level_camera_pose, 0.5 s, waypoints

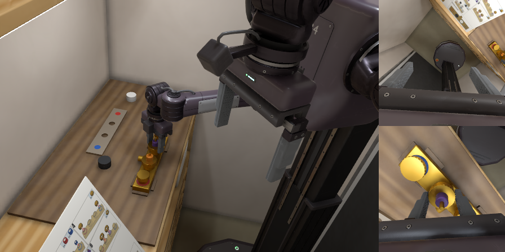R -36 741 840, 0 100 0, 68 0 -74, 49. L 110 277 334, 0 100 0, -49 0 87, 110. Base. Camera 809, 7 61 79, 99 -11 0
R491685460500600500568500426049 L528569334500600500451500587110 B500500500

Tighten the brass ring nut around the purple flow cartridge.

R491685460500600500483500401038
